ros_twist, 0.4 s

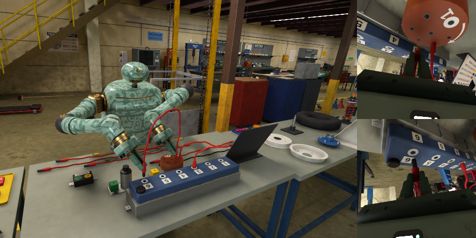R 716 -163 170, 54 45 -71, -65 76 0, 16. L 612 45 138, 60 36 -72, -51 86 1, 11. Base. Camera 1445 -431 627, -82 48 -31, 49 87 6

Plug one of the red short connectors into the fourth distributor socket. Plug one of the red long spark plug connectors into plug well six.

right_twist: {linear: {x: 0.004, y: 0.004, z: -0.024}, angular: {x: 0.00, y: 0.00, z: 0.00}}
right_gripper: {position: 0.000}
left_twist: {linear: {x: 0.004, y: 0.004, z: -0.022}, angular: {x: 0.00, y: 0.00, z: 0.00}}
left_gripper: {position: 0.000}
cmd_vel: {linear: {x: 0.000, y: 0.000}, angular: {z: 0.000}}
